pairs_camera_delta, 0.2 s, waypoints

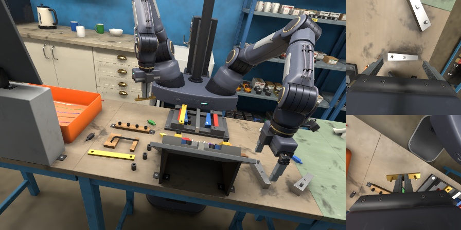R -123 -91 881, -10 85 52, 88 -17 45, 5. L 290 147 613, -10 84 53, -2 53 -85, 110. Base. Camera 487, 10 -85 -52

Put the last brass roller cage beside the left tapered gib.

R: position x=+63 y=+12 z=-6 rotation rx=+1.2 ry=-9.0 rz=-6.2 grip=-5 | L: position x=+0 y=+0 z=+0 | base forward=+0 left=+0 turn_left=+0.0
